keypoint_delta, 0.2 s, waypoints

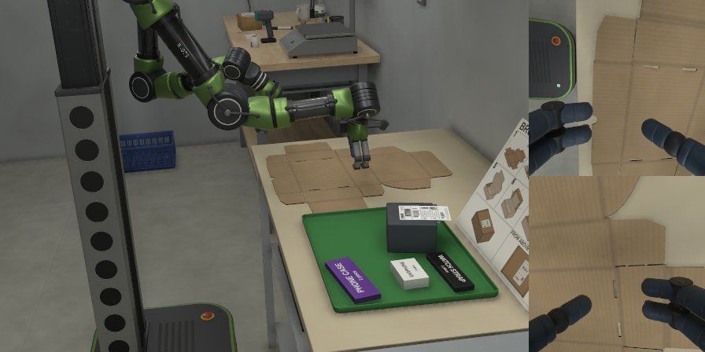R 220 688 1756, 1 99 16, 12 16 -98, 44, tips 0 -31 129, 12 30 130, -12 30 130. L -4 642 1946, 14 99 1, 98 -15 11, 43, tips 0 31 129, 12 -29 130, -12 -29 130. Base. Camera 1589, -2 38 93, 100 5 0

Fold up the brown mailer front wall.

R525534473498505490497499480t500500500i500500500m500500500 L500500500504499501495501500t500499500i500500501m500500501 B500500500
